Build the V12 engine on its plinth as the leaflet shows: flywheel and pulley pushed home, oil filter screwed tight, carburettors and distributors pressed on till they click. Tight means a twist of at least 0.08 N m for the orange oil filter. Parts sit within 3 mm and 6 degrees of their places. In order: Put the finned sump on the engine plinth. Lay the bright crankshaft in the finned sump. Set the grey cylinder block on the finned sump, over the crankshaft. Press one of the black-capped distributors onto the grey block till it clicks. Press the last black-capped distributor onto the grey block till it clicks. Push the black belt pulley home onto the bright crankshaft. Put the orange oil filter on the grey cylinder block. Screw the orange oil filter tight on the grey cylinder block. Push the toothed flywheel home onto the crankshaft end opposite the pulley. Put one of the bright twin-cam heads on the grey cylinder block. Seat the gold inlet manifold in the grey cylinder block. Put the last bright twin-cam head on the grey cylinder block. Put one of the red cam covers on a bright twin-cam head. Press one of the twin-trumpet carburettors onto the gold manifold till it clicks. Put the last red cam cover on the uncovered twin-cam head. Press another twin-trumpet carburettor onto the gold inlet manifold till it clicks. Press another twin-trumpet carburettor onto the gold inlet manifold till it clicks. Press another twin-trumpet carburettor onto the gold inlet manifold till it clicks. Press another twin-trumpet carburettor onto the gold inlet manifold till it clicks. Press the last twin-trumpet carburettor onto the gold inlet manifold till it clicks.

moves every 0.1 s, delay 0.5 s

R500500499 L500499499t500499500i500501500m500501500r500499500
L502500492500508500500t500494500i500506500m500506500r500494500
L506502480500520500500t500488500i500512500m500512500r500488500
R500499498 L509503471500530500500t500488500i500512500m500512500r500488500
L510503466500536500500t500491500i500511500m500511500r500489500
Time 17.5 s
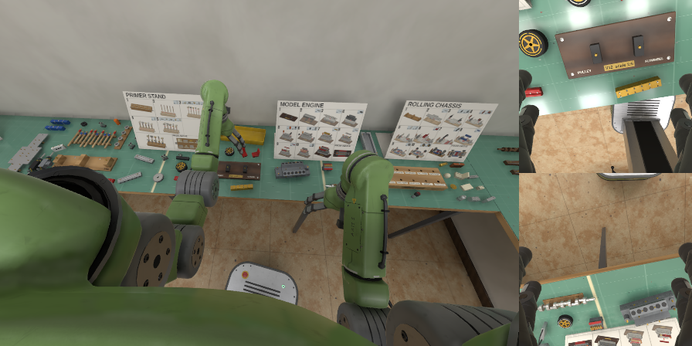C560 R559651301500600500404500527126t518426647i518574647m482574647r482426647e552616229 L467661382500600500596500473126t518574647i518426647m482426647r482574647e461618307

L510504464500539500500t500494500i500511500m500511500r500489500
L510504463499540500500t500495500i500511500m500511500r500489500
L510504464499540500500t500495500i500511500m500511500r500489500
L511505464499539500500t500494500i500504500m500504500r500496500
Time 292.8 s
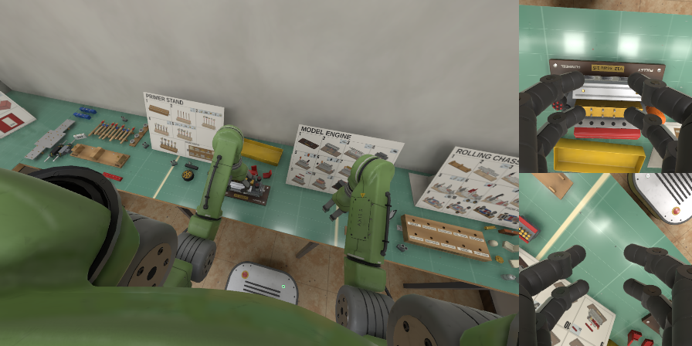C560 R572665309500600499413500451033t519475646i518524647m482525646r482475647e553618236 L481665335500600500404500527038t519527646i518473646m482473646r482527646e460629266

B501509500
B502514500
B502519500
B503524500
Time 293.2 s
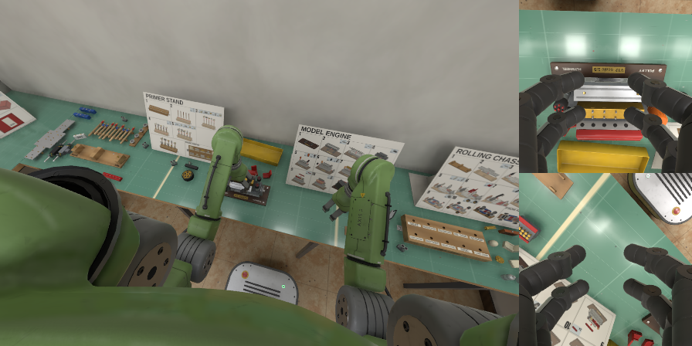C560 R571665309500600499413500451033t519475646i518524647m482525646r482475647e553618236 L480665335499600499404499527038t519527646i518473646m482473646r482527646e459629266

B503529500
B504533500
B504537500
B505542500
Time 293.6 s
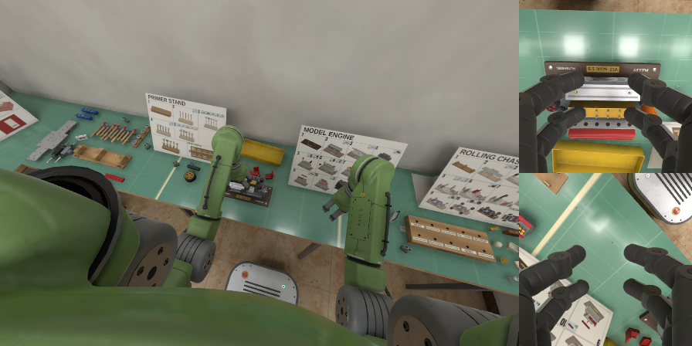C559 R571665309500600500413500451033t519475646i518524647m482525646r482475647e552618236 L480665335499600499404499527038t519527646i518473646m482473646r482527646e458629267

B505546500
B506549500
B506552500
B507555500
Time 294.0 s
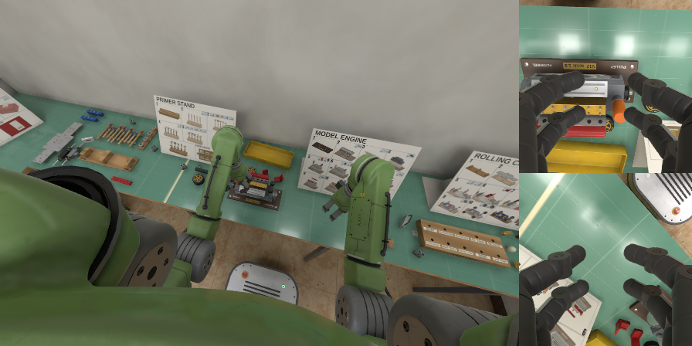C559 R571665309500600500413500451033t519475646i518524647m482525646r482475647e554618235 L480665335499600499404499527038t519527646i518473646m482473646r482527646e461629266

B507558500
B507561501
B507563501
B508564500
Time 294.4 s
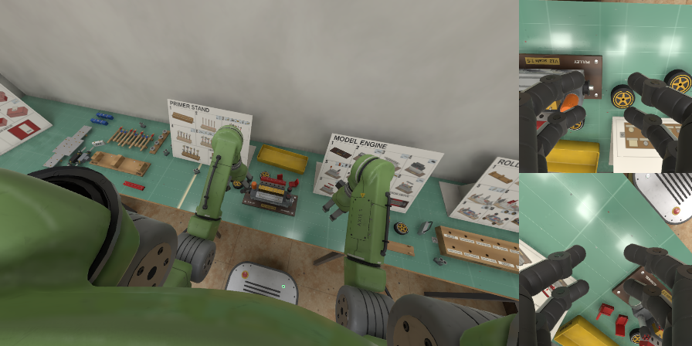C560 R571665309500600500413500451033t519475646i518524647m482525646r482475647e553618236 L480665335499600499404499527038t519527646i518473646m482473646r482527646e459629267

B508565500
B508567500
B508568500
B508568500
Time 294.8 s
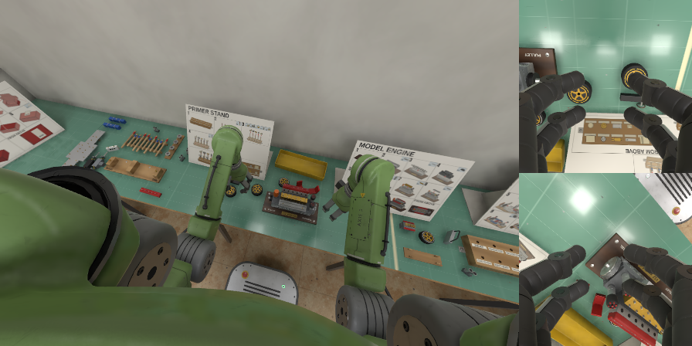C560 R571665309500600499413500451033t519475646i518524647m482525646r482475647e553618236 L480665335499600499404499527038t519527646i518473646m482473646r482527646e459629266

B508568500
B508568500
B508567500
B507566500
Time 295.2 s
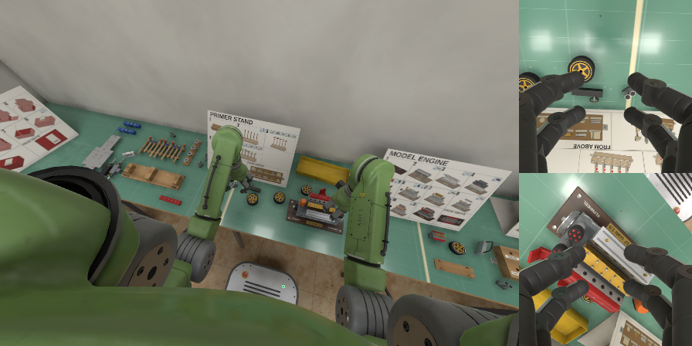C560 R571665309500600499413500451033t519475646i518524647m482525646r482475647e553618236 L480665335499600499404499527038t519527646i518473646m482473646r482527646e459629266

B507564500
B507563500
B507561500
B507559500
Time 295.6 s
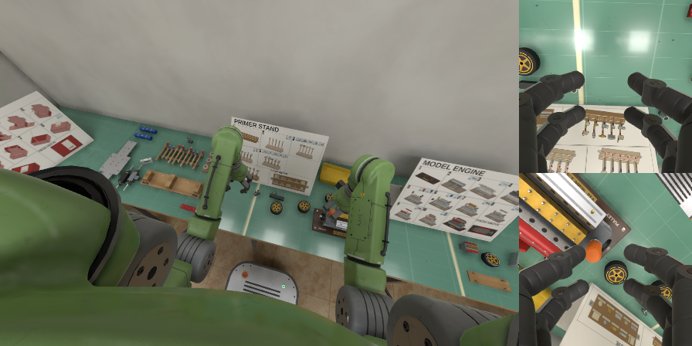C560 R572665309500600499413500451033t519475646i518524647m482525646r482475647e557618234 L480665335499600499404499527038t519527646i518473646m482473646r482527646e463629265

B507555501
B506552501
B506549500
B506545500
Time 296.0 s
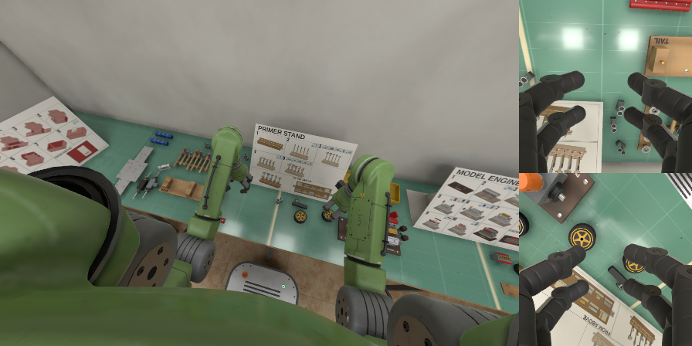C560 R572665309500600499413500451033t519475646i518524647m482525646r482475647e556618235 L481665335499600499404499527038t519527646i518473646m482473646r482527646e463629265

B505541500
B504537500
B504533500
B503529500
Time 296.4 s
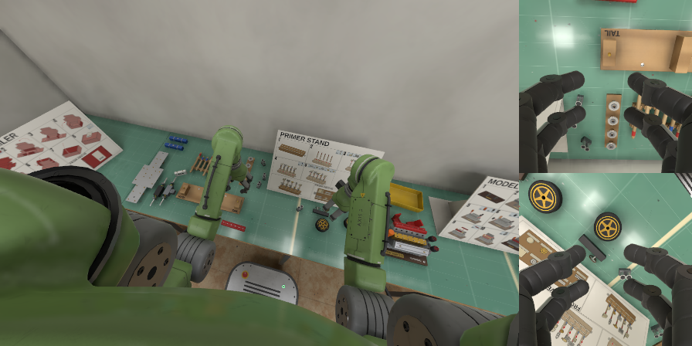C560 R572665309500600499413500451033t519475646i518524647m482525646r482475647e554618236 L481665335499600499404500527038t519527646i518473646m482473646r482527646e460629266

B503525500
B502519500
B502514500
B501510500
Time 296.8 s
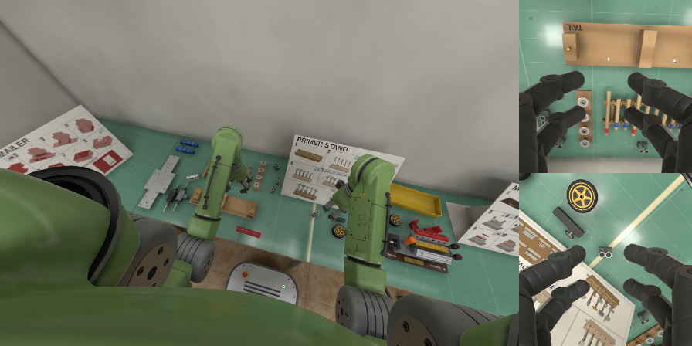C560 R572665309500600499413500451033t519475646i518524647m482525646r482475647e555618235 L481665335499600499404500527038t519527646i518473646m482473646r482527646e462629265

hold
hold
hold
hold
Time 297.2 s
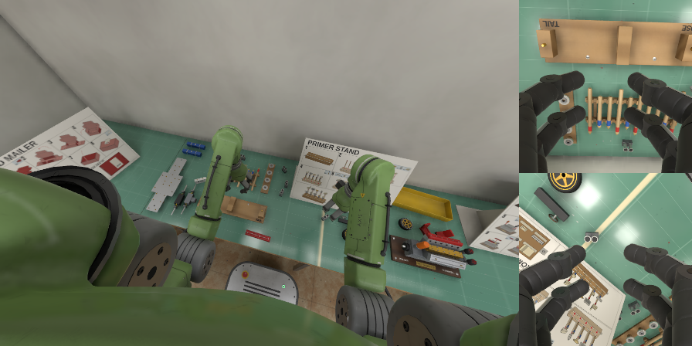C560 R572665309500600499413500451033t519475646i518524647m482525646r482475647e554618235 L481665335499600499404500527038t519527646i518473646m482473646r482527646e461629266

hold
hold
L512508506500512500500e504503507
L527517514500524500500i500501500m500501500r500499500
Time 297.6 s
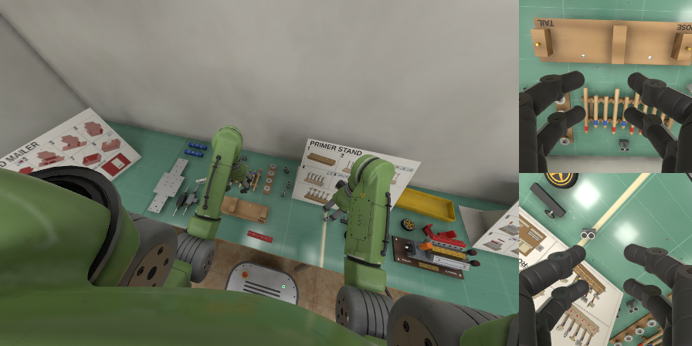C560 R572665309500600499413500451033t519475646i518524647m482525646r482475647e553618236 L480665335499600499404499527038t519527646i518473646m482473646r482527646e460629266

L537523519500532500500t500497500i500506499m500506499r500494499e513508521
L542525521501536499500t500500501i500500501m500500501r500500501
L544526521501537499500t500497500i500505499m500505499r500495499
L543526521501537499500t500499501i500499501m500499501r500501501
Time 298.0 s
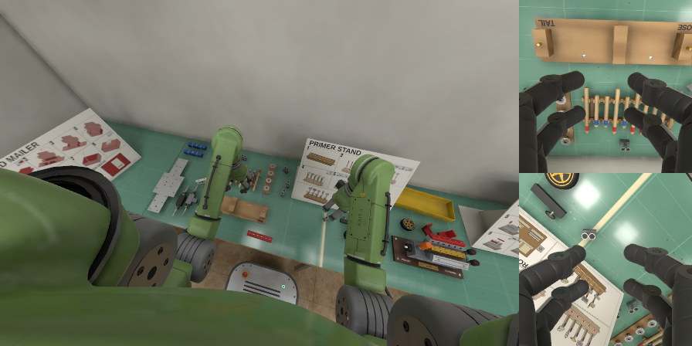C560 R571665309500600499413500451033t519475646i518524647m482525646r482475647e553618236 L481665335499600499404499529038t519527646i518473646m482473646r482527646e459629266

L543526521501538499500t500497499i500504499m500504499r500496499
L542526521501537499500t500500501i500499500m500499500r500501500
L541525520501536499500i500499500m500499500r500501500
L539523519502534499500t500501501
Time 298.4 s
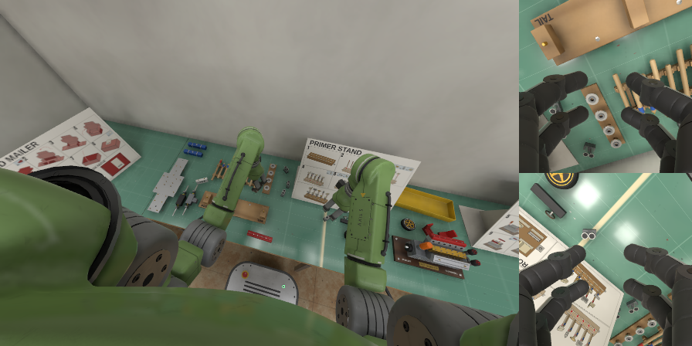C560 R571664309500600499413500451033t519475646i518524647m482525646r482475647e553618236 L499676344498600499433500575034t519526646i518476646m482475646r482524646e467633278

L532519516502529498500
L524514512501522498500t500500499
L513507506501512499500
hold
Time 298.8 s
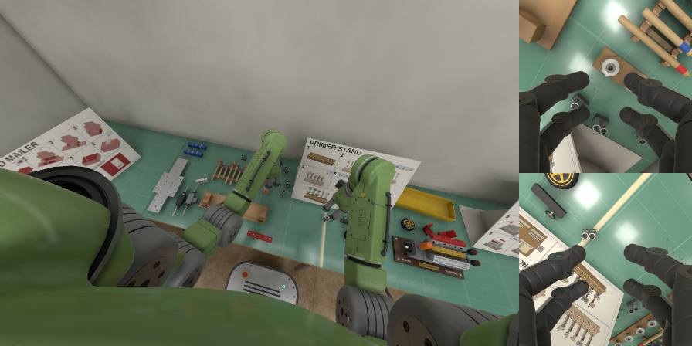C560 R571664309500600500413500451033t519475646i518524647m482525646r482475647e553618236 L518688353498600499482501598031t519524647i518477646m482477646r482523646e477634289

hold
L499499499
L501501500e501492501
L507508499500502500500
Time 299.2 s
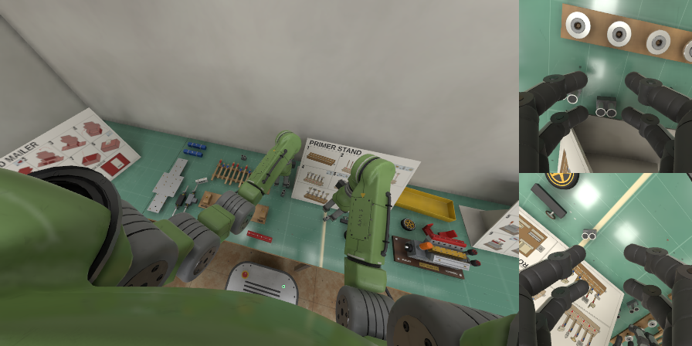C560 R571664308500600499413500451033t519475646i518524647m482525646r482475647e553618235 L528695359499600500514500599033t519524646i518476646m482476646r482524646e484631296

L513515498500503500500
L511519497
L507515498501501499500
L502515498
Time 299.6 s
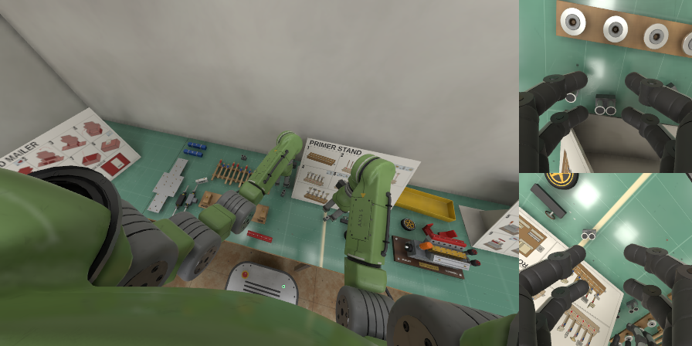C560 R571664309500600500413500451033t519475646i518524647m482525646r482475647e553618236 L528695359499600500514500599033t519525646i518476646m482476646r482524646e484632296

L500513499
L499508499
hold
hold
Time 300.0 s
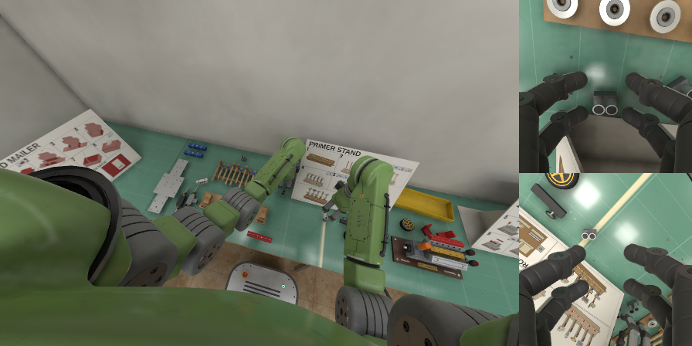C560 R571666309500600499413500451033t519475646i518524647m482525646r482475647e553619235 L533703358499600500517500599033t519525646i518476646m482476646r482524646e487630297

hold
Lt500495500i500505500m500505500r500495500
Lt500490500i500510500m500510500r500490500
Lt500492500i500508500m500508500r500492500
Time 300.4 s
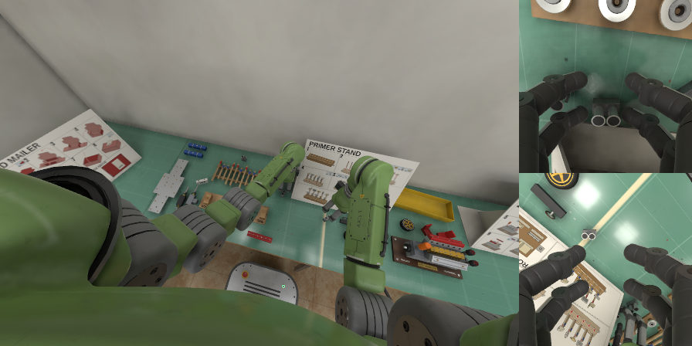C560 R571666309500600499413500451033t519475646i518524647m482525646r482475647e553619235 L533708358500600501517499598033t519525646i518476646m482476646r482524646e487630297

Lt500496499i500506498m500507498r500494498
Lt500494497i500511495m500513495r500487495
Lt500489495i500518492m500521491r500479491
Lt500489495i500517493m500521491r500478491
Lt500493497i500510496m500521491r500479491
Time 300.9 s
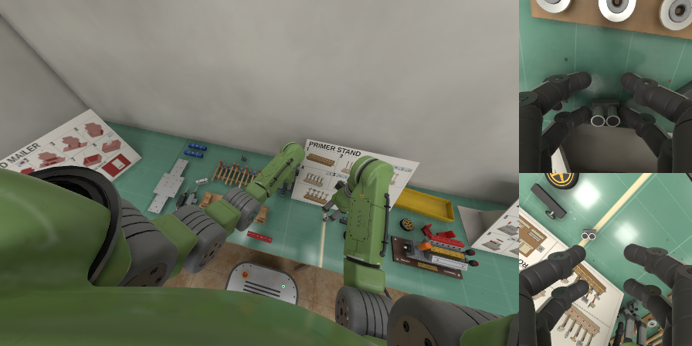C560 R571666309500600499413500451033t519475646i518524647m482525646r482475647e553619235 L533708358500600501517499598018t519517646i518483646m482481647r482519647e487631297

Lt500499499i500502499m500517493r500483493
Lt500506502i500492503m500507497r500493497
Lt500509503i500488504m500503499r500498499
Li500489504m500503499
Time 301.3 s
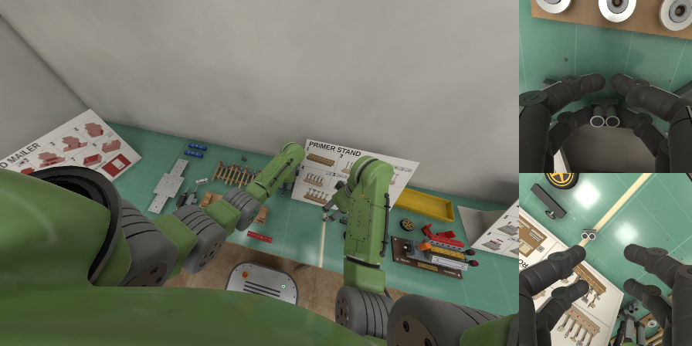C560 R571666309500600499413500451033t519475646i518524647m482525646r482475647e553619235 L533708358500600501517499598000t519509643i518496641m482482646r482517646e487631297

Lt500499500i500501500m500511496r500489496
Lt500490496i500513494m500519492r500480492
Lt500488495i500516493m500522491r500478491
Lm500521491
Li500506498
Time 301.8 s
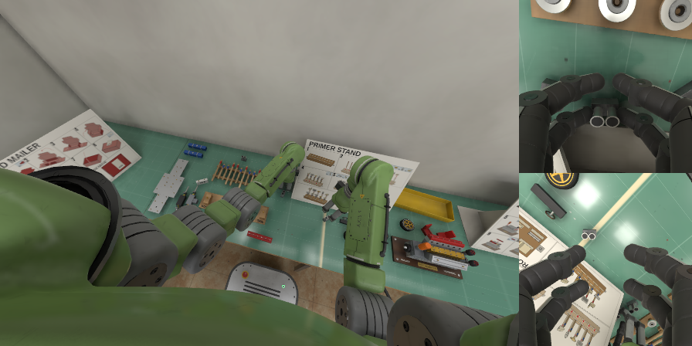C560 R571666309500600499413500451033t519475646i518524647m482525646r482475647e553619235 L533708358500600501517499598010t519515645i518489644m482482646r482518646e487631297

Lt500502501i500497502m500512496r500488496
Lt500509504i500488505m500502500r500498500
hold
Lt500504501i500494502m500506498r500494498
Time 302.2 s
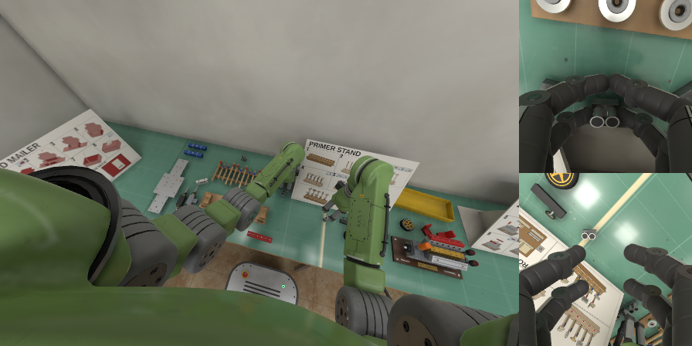C560 R571666309500600499413500451033t519475646i518524647m482525646r482475647e553619235 L533708358500600501517499598000t519509642i518497640m482482645r482517645e487631297

Lt500494497i500508496m500516494r500484494
Lt500488494i500517492m500522490r500478490
Lt500490496
Li500508497m500521491r500479491
Lt500499500i500501500m500517493r500483493
Lt500506503i500491504m500507498r500493498
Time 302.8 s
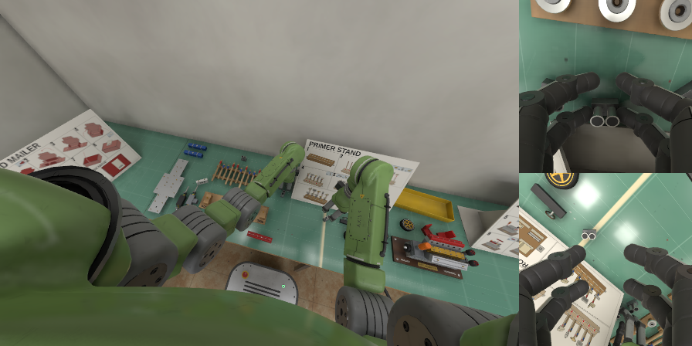C560 R571666309500600499413500451033t519475646i518524647m482525646r482475647e553619235 L533708358500600501517499598014t519516646i518486645m482481646r482518646e487631297

Lt500509503i500488504m500502499r500498499
Lt500507503i500489504
Lt500499499i500501499m500511496r500489496
Lt500490496i500514494m500520492r500480492
Lt500488495i500517493m500522491r500478491
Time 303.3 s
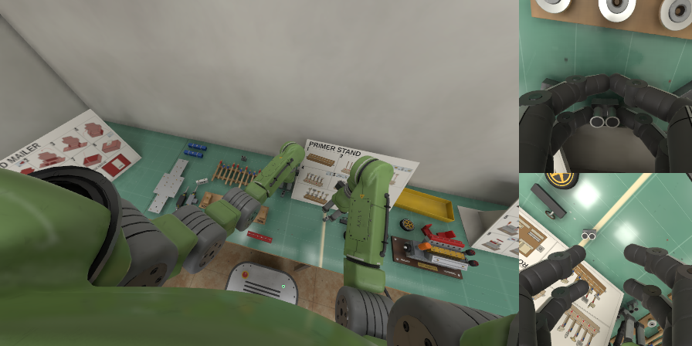C560 R571666309500600499413500451033t519475646i518524647m482525646r482475647e553619235 L533708358500600501517499598000t519509643i518496641m482482646r482517646e487631297

Lt500492497i500512495
Li500506498
Lt500502501i500497502m500512496r500488496
Lt500509503i500487505m500502500r500498500
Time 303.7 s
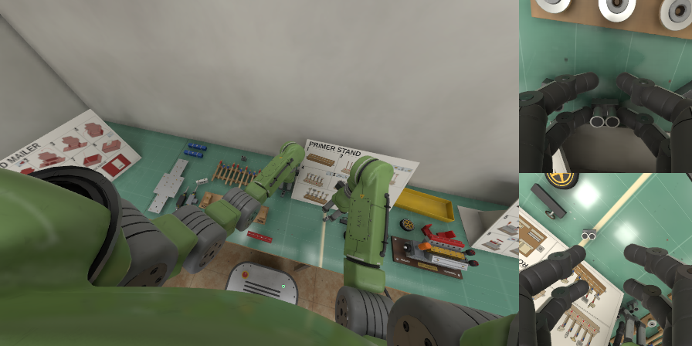C560 R571666309500600499413500451033t519475646i518524647m482525646r482475647e553619235 L533708358500600501517499598014t519516645i518486645m482481646r482518646e487631297

hold
Lt500504501i500494502m500506498r500494498
Lt500494498i500509496m500516494r500485494
Lt500488495i500517492m500522491r500478491
Lr500479491
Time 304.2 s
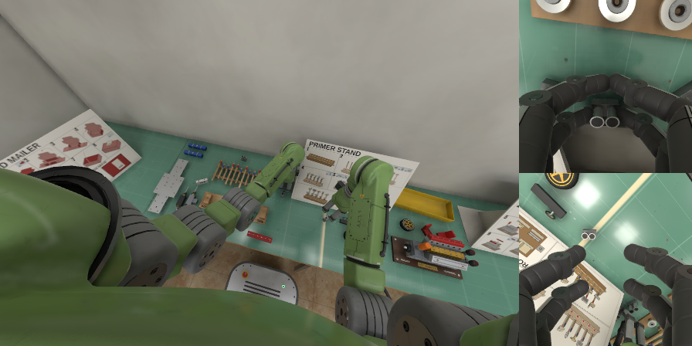C560 R571666309500600499413500451033t519475646i518524647m482525646r482475647e553619235 L533708358500600501517499598000t519509643i518496641m482482645r482517645e487631297

Li500508496
Lt500499500i500501500m500517494r500483494
Lt500506503i500492504m500507498r500493498
Lt500509504i500487505m500502500r500498500
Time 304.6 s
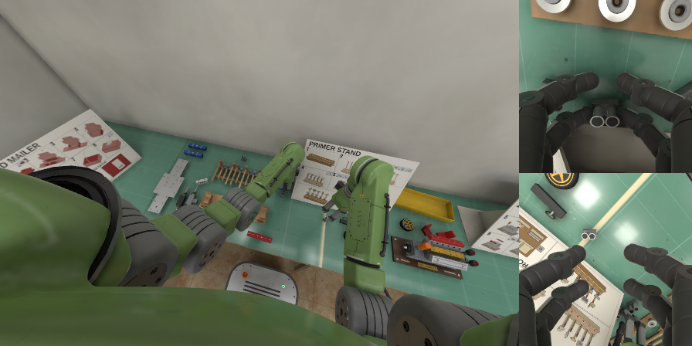C560 R571666309500600499413500451033t519475646i518524647m482525646r482475647e553619235 L533708358500600501517499598011t519515645i518488644m482482646r482518646e487631297

Lt500507503i500489504m500503499r500497499
Lt500499499i500501499m500511496r500489496
Lt500490496i500514494m500520492r500480492
Lt500488495i500517493m500522491r500478491
Li500512495m500521491r500479491
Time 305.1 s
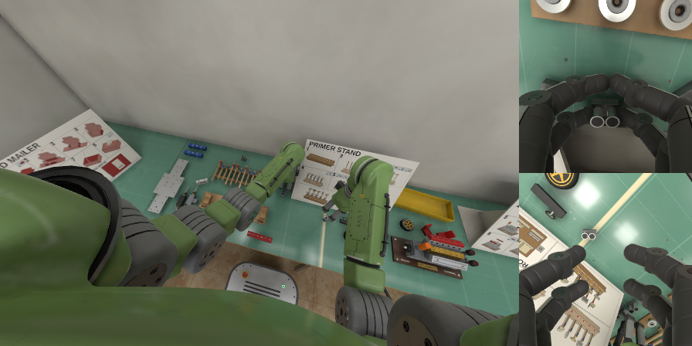C560 R571666309500600499413500451033t519475646i518524647m482525646r482475647e553619235 L533708358500600501517499598000t519510643i518495641m482482646r482518646e487631297

Lt500496498i500506497
Lt500502501i500497502m500512496r500488496
Lt500509503i500487504m500502499r500498499
Li500488504
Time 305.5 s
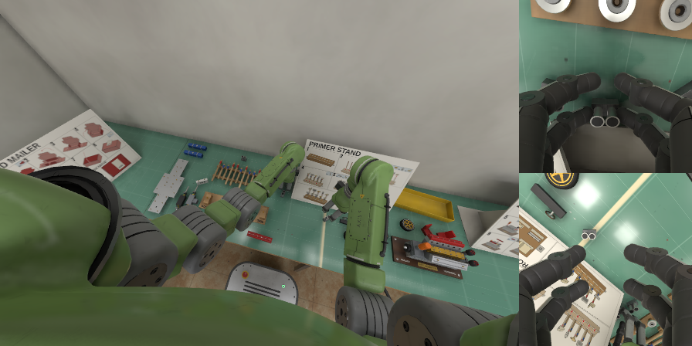C560 R571666309500600499413500451033t519475646i518524647m482525646r482475647e553619235 L533708358500600501517499598000t519510643i518494642m482482646r482517646e487631297

Lt500504501i500494502m500506498r500494498
Lt500494497i500508496m500516494r500484494
Lt500488495i500517493m500522491r500478491
hold
Li500508497
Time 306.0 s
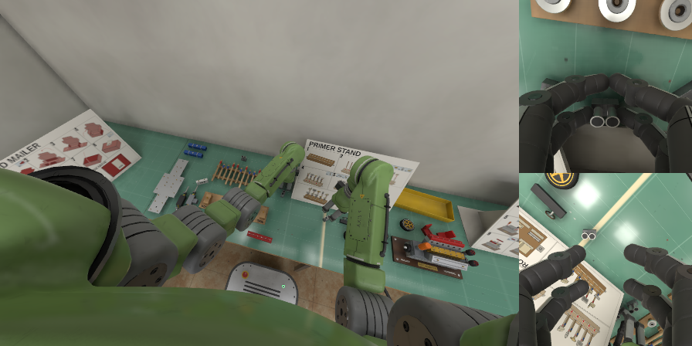C560 R571666309500600499413500451033t519475646i518524647m482525646r482475647e553619235 L533708358500600501517499598001t519511644i518494642m482482646r482518646e487631297

Lt500501501i500499501m500514495r500486495
Lt500508503i500489504m500504499r500496499
Lt500509503i500488504m500502499r500498499
Lt500505502i500492503m500504499r500496499
